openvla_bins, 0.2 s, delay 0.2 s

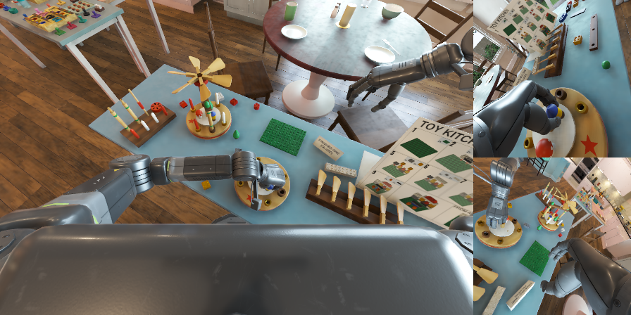R 379 -158 505, 0 46 89, -91 -37 19, 51, tips 15 14 124, 24 79 125, 6 80 125, -10 40 66, -21 39 60. L 126 109 643, 0 42 91, -99 11 -5, 17, tips 14 -27 125, 24 -60 126, 6 -60 126, -10 -43 56, -22 -42 51. Base. Head 0 62. Camera 705, 0 -47 -88

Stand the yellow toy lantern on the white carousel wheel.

128 128 128 128 128 128 136 128 128 128 128 128 128 128 128 128 128 128 128 128 128 128 128 128 128 128 128 128 6 128 128 128 128 128 128 128 128 128 128 128 128 128 128 128 128 128 128 128 128
